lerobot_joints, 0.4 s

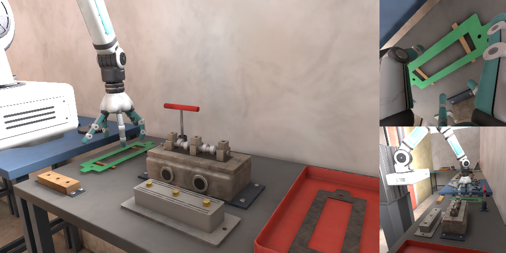R joints -22 37 115 0 28 112, 494 179 75, 0 0 -100, 1 -100 0, 122, tips 0 -69 147, 113 -36 129, 41 55 147, -40 55 147, -111 -36 131. Torso joints 761. Camera -114 -528 350, 79 55 -27, 56 -83 -4
{"j1.pos": -22.3, "j2.pos": 37.2, "j3.pos": 114.8, "j4.pos": -0.1, "j5.pos": 27.9, "j6.pos": 112.0, "grip.pos": 77, "thumb_x.pos": 0.0, "thumb_y.pos": -69.2, "thumb_z.pos": 146.9, "index_x.pos": 112.5, "index_y.pos": -36.4, "index_z.pos": 129.2, "middle_x.pos": 40.7, "middle_y.pos": 55.2, "middle_z.pos": 147.0, "ring_x.pos": -40.3, "ring_y.pos": 55.5, "ring_z.pos": 146.9, "little_x.pos": -111.2, "little_y.pos": -36.1, "little_z.pos": 130.8, "t1.pos": 761.2}

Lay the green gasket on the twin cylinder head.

{"j1.pos": -22.4, "j2.pos": 45.0, "j3.pos": 112.5, "j4.pos": -0.2, "j5.pos": 22.3, "j6.pos": 112.2, "grip.pos": 77, "thumb_x.pos": 0.0, "thumb_y.pos": -69.6, "thumb_z.pos": 146.9, "index_x.pos": 112.1, "index_y.pos": -36.6, "index_z.pos": 129.9, "middle_x.pos": 40.9, "middle_y.pos": 55.5, "middle_z.pos": 147.0, "ring_x.pos": -40.6, "ring_y.pos": 55.7, "ring_z.pos": 146.9, "little_x.pos": -113.1, "little_y.pos": -37.1, "little_z.pos": 128.9, "t1.pos": 761.3}
